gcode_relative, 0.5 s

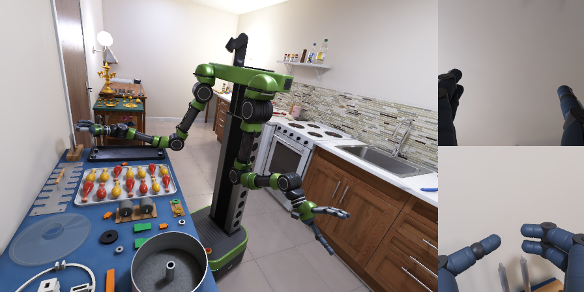R 730 -505 214, 80 -57 16, -57 -82 -7, 24, tips 0 -21 129, 12 20 130, -12 20 130. L 192 730 190, 22 97 8, 2 8 -100, 126, tips 0 75 145, 12 -74 147, -12 -74 147. Base. Camera 864 795 652, -65 -66 -39, -75 65 15

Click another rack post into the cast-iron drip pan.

T1 G91 G1 X19.3 Y27.6 Z-50.4 A1.9 B2.9 C-19.4 S23.9
T2 G91 G1 X-0.1 Y0.3 Z-0.2
